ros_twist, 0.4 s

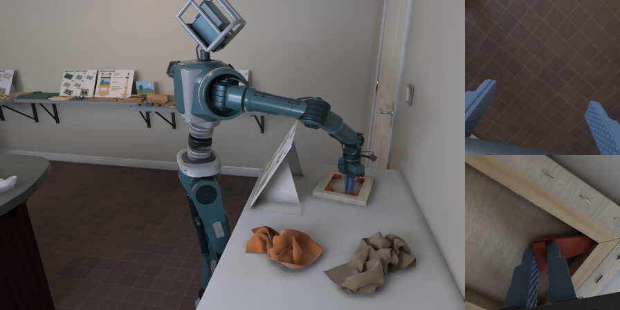R 528 -298 23, 0 -1 -100, 2 -100 1, 12. L 180 694 112, -1 0 -100, 0 100 0, 94. Base. Camera -227 -1376 649, 23 91 -35, 97 -26 -3

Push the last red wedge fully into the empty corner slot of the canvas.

right_twist: {linear: {x: 0.001, y: -0.010, z: 0.000}, angular: {x: 0.00, y: 0.00, z: 0.00}}
right_gripper: {position: 0.011}
left_twist: {linear: {x: 0.000, y: 0.000, z: 0.000}, angular: {x: 0.00, y: 0.00, z: 0.00}}
left_gripper: {position: 0.094}
cmd_vel: {linear: {x: 0.000, y: 0.000}, angular: {z: 0.000}}
